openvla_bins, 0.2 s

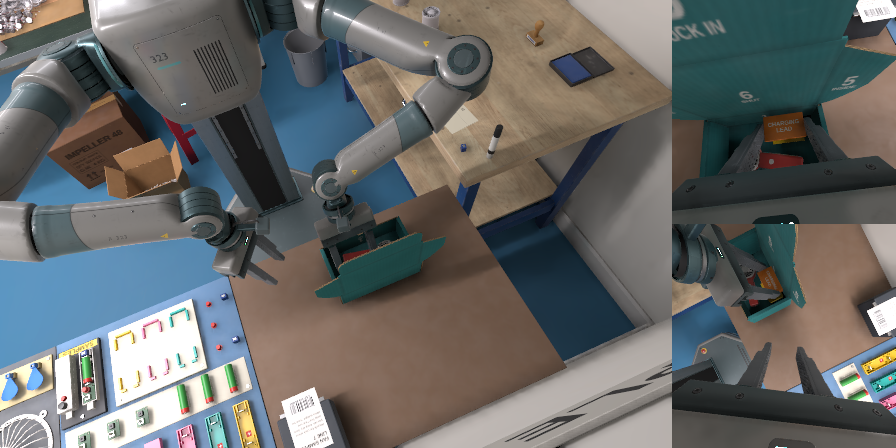R -135 97 892, 35 45 82, -22 89 -39, 46. L 62 115 989, 29 81 52, -92 38 -7, 73. Base. Camera 999, -12 -46 -88

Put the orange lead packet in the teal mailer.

128 128 128 128 128 128 91 129 132 136 128 128 128 142 128 128 128
